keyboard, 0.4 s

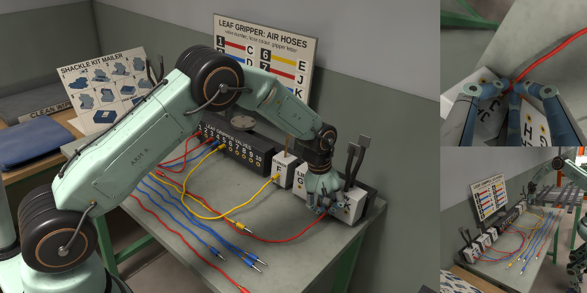R 291 695 751, 24 97 2, -79 18 58, 6, tips 0 -16 145, 6 5 143, -7 6 144. Base. Camera 752, 0 54 84, 100 0 0

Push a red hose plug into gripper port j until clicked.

> d1 w1 x6
